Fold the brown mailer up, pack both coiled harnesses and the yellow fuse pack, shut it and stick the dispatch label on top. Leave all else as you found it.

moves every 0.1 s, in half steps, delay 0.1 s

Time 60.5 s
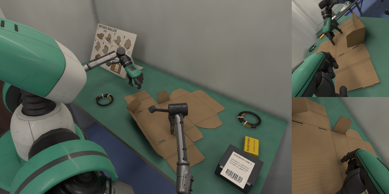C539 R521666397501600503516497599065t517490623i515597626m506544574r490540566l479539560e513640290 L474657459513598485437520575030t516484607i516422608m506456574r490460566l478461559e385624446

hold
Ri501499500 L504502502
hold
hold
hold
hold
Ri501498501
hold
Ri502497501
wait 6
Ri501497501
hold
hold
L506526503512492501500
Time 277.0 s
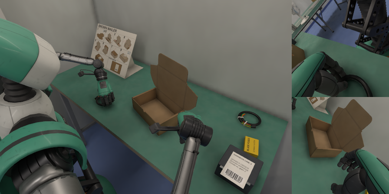C539 R522632353502598517512482598044t515517624i521576625m504577626r487577621l473578609e483601247 L431666438500600501470499595008t515470625i521446626m503447625r488449622l472448609e347596461

Lt503468487i499513494r501504498
Lt503470488m501508496r501505498
Li499514494
hold
hold
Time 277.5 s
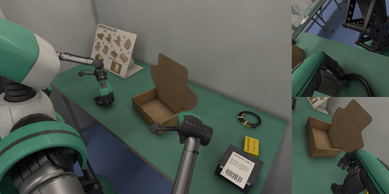C539 R522632353502598517512482598044t515517624i521576625m504577626r487577621l473578609e483601247 L431666438500600501470499595005t516467624i521446625m505449625r488452622l473450609e347596461

L498492498
L498470498
L500438500
L502414500
L515404494500498500500
L532406488500496500500t500471488r500502499
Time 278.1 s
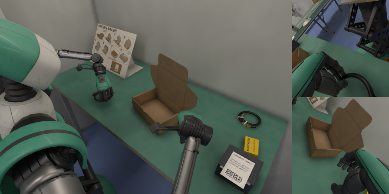C539 R522632353502598517512483598044t515517624i521576625m504577626r487577621l473578609e483601247 L431655438500600500470500595005t517467624i521446625m505448625r488452622l473450609e345595460

L557420480500492502500
L575434475500488502500e562468517
L586446470500486500500e573466515
L588454468500484500500e579468509
L591462466500484500500e580474505
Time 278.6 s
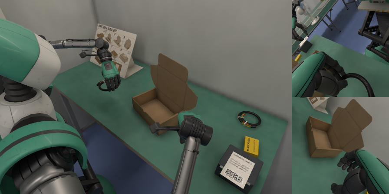C539 R522632353502598517512483598044t515517624i521576625m504577626r487577621l473578609e483601247 L444636433499600500463500593005t516467624i521446625m505448625r487452622l473450609e358588463

L595468465500484498500e583472500
L599484465500484498500e587476494
L601496466500484498500e590482488
L599508465500484498500e586488484
L597520465500484498500t499472489i498515493e585496480
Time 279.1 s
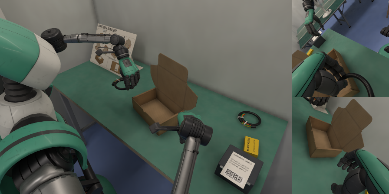C539 R522632353502598517512483598044t515517624i521576625m504577626r487577621l473578609e483601247 L469628424499600500450500587005t516467624i521446625m505448625r487452622l473450609e381582463

L595532465500484498500e583502476
L595538467500486498500e584506470
L595540467500486498500e585510464
L586540470500486498500e575512463
L553528480502490498500e545508475
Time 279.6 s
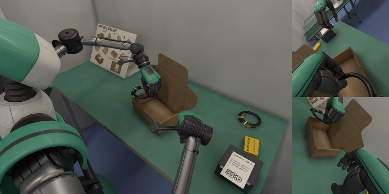C539 R522632353502598517512483598044t515517624i521576625m504577626r487577621l473578609e483601247 L497635414499600499438500579005t516466624i519445625m505448625r487452622l473450609e404582455

L519510494i501517493
hold
hold
hold
hold
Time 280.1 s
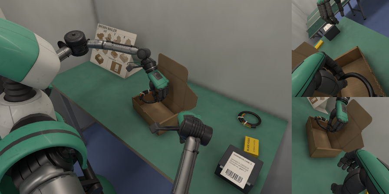C539 R522632353502598517512483598044t515517624i521576625m504577626r487577621l473578609e483601247 L504638411500600500435500576005t516466625i518445625m505448625r487452622l473450609e410583452

L502500500
L502500502t498473489
hold
hold
hold
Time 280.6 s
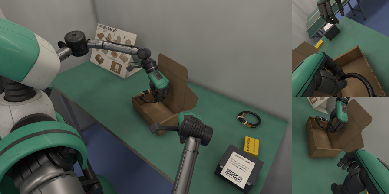C539 R522632353502598517512483598044t515517624i521576625m504577626r487577621l473578609e483601247 L504639412500600500435500576005t516466625i518445625m505448625r487452622l473450609e410583452

L517534492
L532568484
L530584483
L519578490e522538486
L506572497e513532491
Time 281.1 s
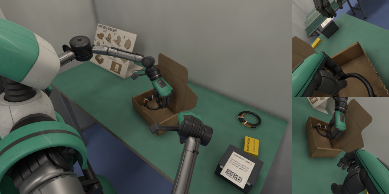C539 R522632353502598517512483598044t515517624i521576625m504577626r487577621l473578609e483601247 L509650409499600500435499576005t516466625i518445625m505448625r487452622l473450609e416589449

L500562498e507528495
L498546500e502522498
L498532500t498479492i501514494m500506497e502514498
L500516500t499493498i501504498m500502499r500501500
Lt500501500i500499500m500499500r500499500l500499500
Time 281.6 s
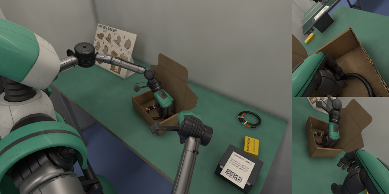C539 R522632353502598517512483598044t515517624i521576625m504577626r487577621l473578609e483601247 L510664409500600500435500576005t516466625i518445625m505448625r487452622l473450609e418596448

Lt500501500i499498500m500499500r500498500l500498500
Lt500502500i499498500m500498500r500498500l500497500
Lt500502500i499498500m500498500r500497500l500497500
Lt500505500i500494500m500492500r500493500l500494500
Li501493500m500490500r500490500l500490500
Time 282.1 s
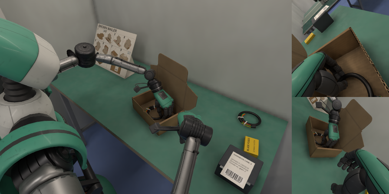C539 R522632353502598517512483598044t515517624i521576625m504577626r487577621l473578609e483601247 L510665409500600500435500576009t516468624i518443625m504446625r487450622l473447609e418596448

Lt499505500i501492500m500489500r501492499l500492500
L498504502i502494501m500492500r500493500l500492500
Li502496501
Lt500500501m500498500
Lt501491499i501502500m500503500
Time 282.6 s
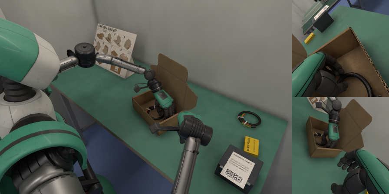C539 R522632353502598517512482598044t515517624i521576625m504577626r487577621l473578609e483601247 L510665409500600500435500576022t515471624i520436625m504433625r487438622l473435609e418596448

Lt501482495i500506498m500506499
Lt503474491i500512496m500508498
L500500500t501484494i500509497
L498478502t501497499i500504499m500501500r500503500l500504500
L496452504t501501501i500502500
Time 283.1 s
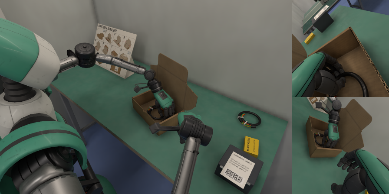C539 R522632353502598517512483598044t515517624i521576625m504577626r487577621l473578609e483601247 L510665409500600500435500576006t515459622i521438624m504438624r487437622l473435609e418596448

L489424509i499503499
L478410514500498500500i500503500r500502500l500502500e472452519
L467406524500490500500t500498499i500501500m500500501r500502500l500502500e455444527
L458414531500480500500t500499500i500500501e442444529
L456434533500472502500t501500500e438452527
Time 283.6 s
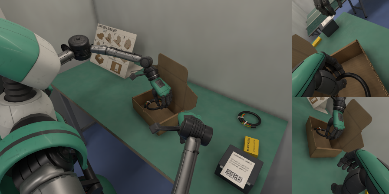C539 R522632353502598517512482598044t515517624i521576625m504577626r487577621l473578609e483601247 L506646412500600500432500574010t515464623i521439625m504439624r487441622l473439609e411586452

L456450533498466502500t500501500e441454521
L458466531500462502500t500503501r500496500l499497500
L460468532500462500500t499505501i500499500m500499500r500495500l500495500
L462468532500462500500l500495500
L460468532500462502500
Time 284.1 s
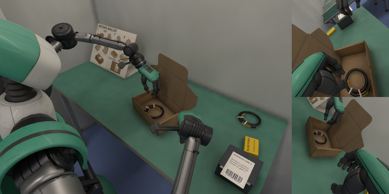C539 R522632353502598517512482598044t515517624i521576625m504577626r487577621l473578609e483601247 L495633421500600500413500550013t515466624i521439625m504438625r487439622l472438609e395574458

L460468532500462502500
L460468532500462502500e446464498
L462468532502462500500
L464470528502464500500
L478482518500478502500
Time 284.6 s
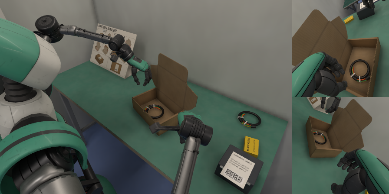C539 R522632353502598517512482598044t515517624i521576625m504577626r487577621l473578609e483601247 L484625429501600500401501516016t515469624i521438625m504437625r487437622l473435609e380566458

L491494507500492502500
hold
hold
hold
B500497502
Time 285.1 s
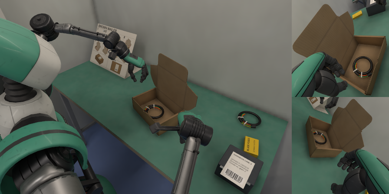C539 R522632353502598517512483598044t515517624i521576625m504577626r487577621l473578609e483601247 L481623432500600500400500506016t515469624i521438625m504437625r487437622l473435609e376564458

B499493507
B498487512
B497481517
B497476521
B496471526
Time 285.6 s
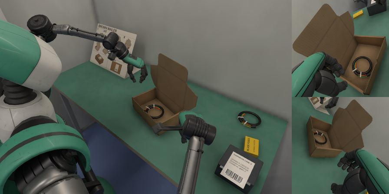C539 R523632353502599517510483598044t515517624i521576625m504577626r487577621l473578609e488601245 L481623431500600500400500504016t515469624i521438625m504437625r487437622l473435609e375564453

B496466530
B495461535
B495457538
B494453542
B494450545
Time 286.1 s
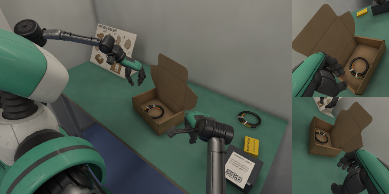C539 R530632352500598517497483598044t515517624i521576625m504577626r487577621l473578609e507601241 L478623424500600500400500492016t515469624i521438625m504437625r487437622l473435609e371564434

B494447548
B494444550
B494442552
B494441553
B494440554
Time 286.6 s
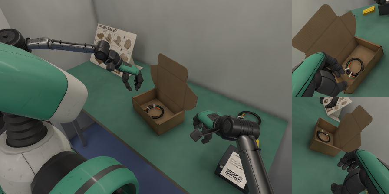C539 R539632352497598517482483597044t515517624i521576625m504577626r487577621l473578609e537601239 L476623415500600500403500476016t515469624i521438625m504437625r487437622l473435609e368564405

B493439554
B493439554
B494440553
B494441553
B494443551
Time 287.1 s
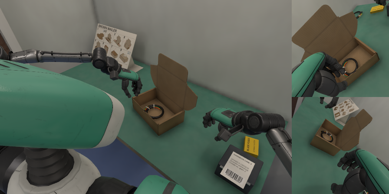C539 R550632354494598516463483591044t515517624i521576625m504577626r487577621l473578609e570601243 L476623403500600500410500457016t515469624i521438625m504437625r487437622l473435609e372564372

B494445549
B494448547
B494451544
B495454541
B495458537
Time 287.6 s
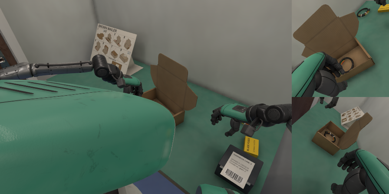C539 R560632358490598515446482582044t515517624i521576625m504577626r487577621l473578609e599601252 L478623392500600500420500440016t515469624i521438625m504437625r487437622l473435609e381564344

B496463534
B496468529
B496472525
B497477520
B498483515
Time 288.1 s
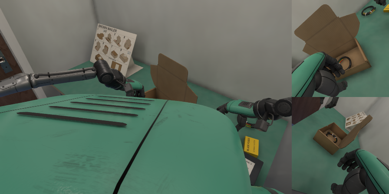C539 R566632362489598513437483575044t515517624i521576625m504577626r487577621l473578609e617601261 L480623385500600500427500431016t515469624i521438625m504437625r487437622l473435609e389564326

B498489510
B499494506
hold
hold
hold
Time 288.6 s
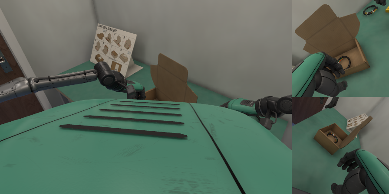C539 R567632363488598513434482573044t515517624i521576625m504577626r487577621l473578609e622601264 L481623384500600500430500429016t515469624i521438625m504437625r487437622l473435609e392564322

hold
R506500503500502500500 L498498500
R531506524496514500500t500497500i500503500m500503500r500503500l500503500 L484500498
R559512547494526497500 L468500496
R572516557492530497500l500503500 L460502497
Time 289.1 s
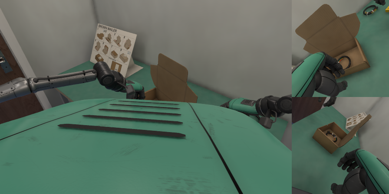C539 R570632365489599513437483576045t515517624i521577625m504577626r487577621l473579609e622603265 L480623384500600500430500429016t515469624i521438625m504437625r487437622l473435609e391565321

R574516559492532497500 L460500497
R576516559493534495500 L460500497
R576516559495534495500 L460500495e470530480
R576516557495532495500 L458502495
R576516557493532495500 L458502497
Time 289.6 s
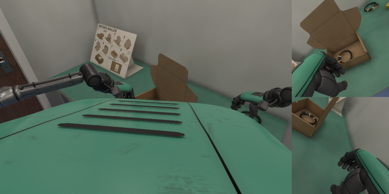C539 R587636379494599508458490590050t515515624i521579625m504579626r487580621l473582609e618614276 L470623383500600500430500429016t515469624i521438625m504437625r487437622l473435609e383571316

R578516559493534495500 L460498497
R578516559495534495500 L460500497500498500500
R578516559495534495500 L460500497
R570514555495530495500 L462500498
R544508535496520496500 L476500497
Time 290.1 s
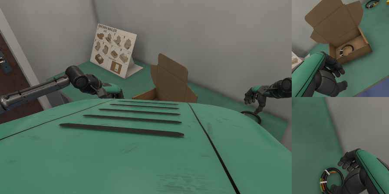C539 R609642396498600502489498599050t515515624i521579625m504579626r487580621l473582609e612618291 L458623382501600500430501428016t515469624i521438625m504437625r487437622l473435609e377577309

hold
R504500500
hold
hold
hold
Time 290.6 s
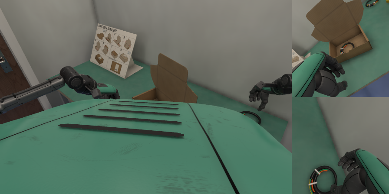C539 R615643401500600500498500600050t515515624i521579625m504579626r487580621l473582609e610618296 L455623382500600500430500428016t515469624i521438625m504437625r487437622l473435609e376578308

R500498502
R502498502
hold
hold
hold
R501528524
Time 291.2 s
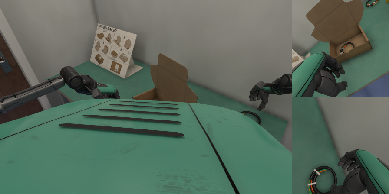C539 R615643401500600500498500600050t515515624i521579625m504579626r487580621l473582609e610617296 L455623382500600500430500428016t515469624i521438625m504437625r487437622l473435609e376578308

R504558549
R503572557
R504568551
R502560532
R502550514
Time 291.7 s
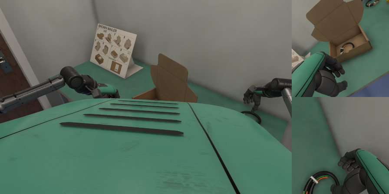C539 R615656411500600499498501600050t515515624i521579625m504579626r487580621l473582609e603620306 L455624382500600500430500428016t515469624i521438625m504437625r487437622l473435609e376578308

R502544504
R500538502
R500524500
hold
hold
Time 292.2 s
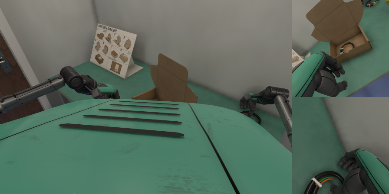C539 R616667414500600500498500600050t515515624i521579625m504579625r487580621l473582609e600623308 L455623382500600500430500428016t515469624i521438625m504437625r487437622l473435609e376578308

Rt500503500i500497500m500497500r500497500l500497500
Rt500506500i500495500m500495500r500495500l500495500
Rl500495500
Rt500505500i500496500m500495500r500495500l500495500
Rt500505500i500496500m500495500r500495500l500495500
Ri500496500m500495500r500495500l500495500
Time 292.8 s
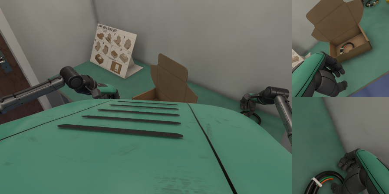C539 R616667413500600500498500600040t515519625i521574625m504574625r487575621l473576609e600623308 L455623382500600500430500428016t515469624i521438625m504437625r487437622l473435609e376578308

Rt500505500i500496500m500495500r500495500l500495500
Rt500505500i500496500m500495500r500495500l500495500
Rt500506500i500496500m500495500r500495500l500495500
Rt500506500i500496500m500495500r500495500l500495500
Rt500506499i500496500m500495500r500495500l500495500
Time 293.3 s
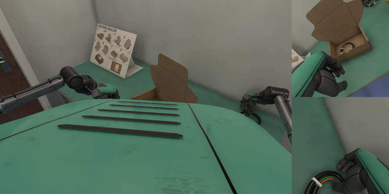C539 R616667413500600500498500600029t515523625i521568625m504566625r487566621l473568609e600623308 L455623382500600500430500428016t515469624i521438625m504437625r487437622l473435609e376578308

Rt500507499i500496500m500495500r500495500l500495500
Rt500506500i500496500m500495500r500495500l500495500
Ri500496500m500495500r500495500l500495500
Rt500504500i500496500m500495500r500495500l500495500
Rt500506500i500496500m500495500r500495500l500495500
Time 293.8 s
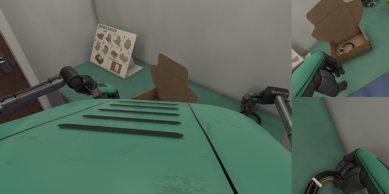C539 R616667413500600500498500600015t515530625i521562625m504558626r487559622l473561609e600623308 L455623382500600500430500428016t515469624i521438625m504437625r487437622l473435609e376578308

Rt500507500i500496500m500494500r500495500l500495500
Rt500507500i500495500r500495500l500495500
Rt500501499i500495500m500499499l500497500
Rt500510497i500498499m500497498r500497500l500497500
Rt502521493i499493497m501494497
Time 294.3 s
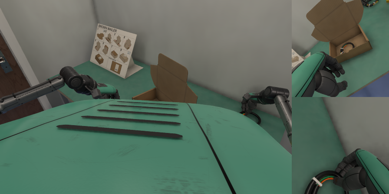C539 R615666413500600500498500600008t515533626i521557626m504554626r487552622l472553609e600623308 L455623382500600500430500428016t515469624i521438625m504437625r487437622l473435609e376578308

Rt503531488i499489495m501491496
Rt503532486i499486494m501490495r501495498
Ri499485494
Rt502530487
hold
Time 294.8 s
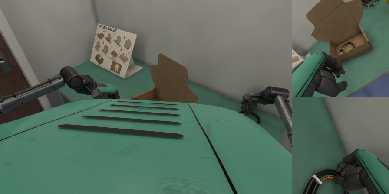C539 R616667413500600500498500600005t516536625i521557625m504554626r487550622l472551609e600623308 L455623382500600500430500428016t515469624i521438625m504437625r487437622l473435609e376578308

hold
R500486500e504488498
R500468500e508482499
R500438500
R498422498
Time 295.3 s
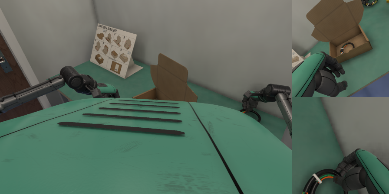C539 R616663414500600500498500600005t516536625i521558626m504554626r487549622l472551609e601621307 L455623382500600500430500428016t515469624i521438625m504437625r487437622l473435609e376578307

R500404500
R500406500
R500438500
hold
R500498500
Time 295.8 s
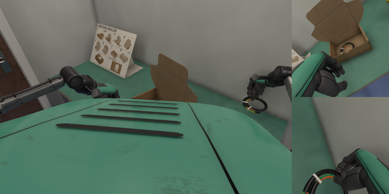C539 R616643413501600500498500600005t516536625i521558626m504554626r487549622l472551609e602614309 L455623382500600500430500428016t515469624i521438625m504437625r487437622l473435609e376578308

hold
R495498495t500529487i499484493r501496498
R463490473500496502500
R429482449500494502500
R411478437500492500500
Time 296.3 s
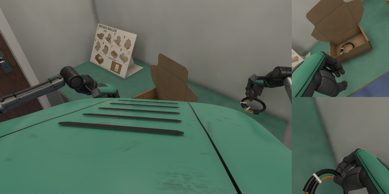C539 R611641410500600500496500600005t516536625i520557625m504553626r488549621l472551609e603615307 L455624382500600500430500428016t515469624i521438625m504437625r487437622l473435609e376578308

R407478435498492500500
R407478435498492502500
R409480435498492502500e523496460
R409480435498492502500
R409478435498492502500
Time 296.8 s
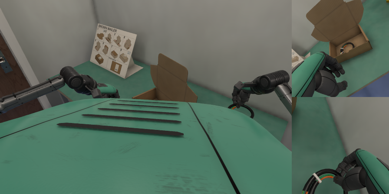C539 R587636393501600501490499599004t516536625i520558625m504553626r488549621l472551609e611618293 L455624382500600500430500428016t515469624i521438625m504437625r487437622l473435609e376578308

R407478435498492502500
R409478435498492502500
R409478437498492502500
R409478437498492500500t499529487m500491496
R404476442498492500500
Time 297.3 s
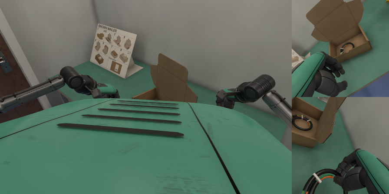C539 R564630376500600501483499599004t516536625i520558625m504553626r488549621l472551609e613617289 L455623382500600500430500428016t515469624i521438625m504437625r487437622l473435609e376578308

R401478452498492502500
R394478473500490502500
R392482497500490500500
R394484524498490500500
R402488547498492502500
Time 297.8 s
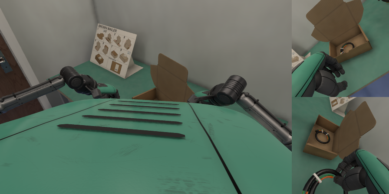C539 R537625368500600501475500597004t516536625i520558625m503553626r488549621l472551609e606620301 L455623382500600500430500428016t515469624i521438625m504437625r487437622l473435609e376578308

R410490564500492502500e428490578
R415494573502492500500e430484568
R420498577502492500500t498529487i500483493r500497499
R424502582502492500500
R431510587502492500500
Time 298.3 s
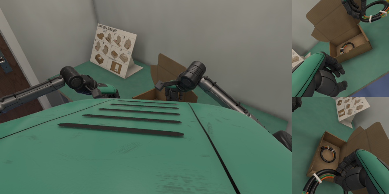C539 R513623386500600499468501595005t516536625i520558625m503553626r487549622l472551609e586617322 L455623382500600500430500428016t515469624i521438625m504437625r487437622l473435609e376578308

R441520590502492502500
R457536594502492502500
R473550595504494502500
R485558595504494500500
R492560586504494500500
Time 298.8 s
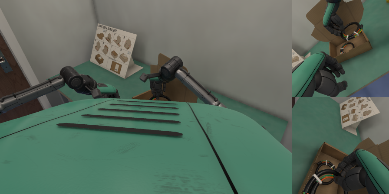C539 R501630407500600499461501592005t515536625i520557625m503553626r487549622l472551609e567614331 L455623382500600500430500428016t515469624i521438625m504437625r487437622l473435609e376578308

R498540554
hold
hold
R504498500
hold
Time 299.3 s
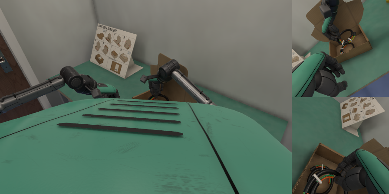C539 R499638419500600500459500591005t515536625i520557625m503553626r487549622l472551609e560614332 L455623382500600500430500428016t515469624i521438625m504437625r487437622l473435609e376578308

R500506504
R500532518
R500560530t497529488i500484493r501497498
R499572524
R500572514
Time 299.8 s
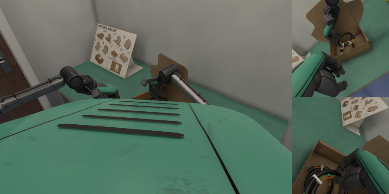C539 R499647423500600500459500591005t515535625i522557625m503553626r487550622l472551609e557615333 L455623382500600500430500428016t515469624i521438625m504437625r487437622l473435609e376578308

R502564504t498530487i498486494r501494497
R500556500e499516494
R500540500e500510496
R500526500t499523491i500490496m501493497r501496498
R500516498t499508498i500496499m500498499r501499500
